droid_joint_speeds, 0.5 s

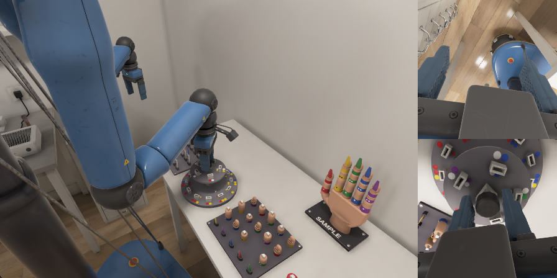R joints -15 -10 112 0 -102 -106, 361 -142 108, 0 0 -100, 86 51 0, 39. L joints 30 11 97 0 -109 -25, 444 425 157, 0 0 -100, 9 -100 0, 94. Torso joints 799. Base. Camera -40 -596 634, 55 60 -58, 71 -70 -5

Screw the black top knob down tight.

[0.00, 0.00, 0.00, 0.00, 0.00, -1.72, 0.59, 0.00, 0.00, 0.00, 0.00, 0.00, 0.00, 0.00, 0.000, 0.000, 0.000, 0.000]
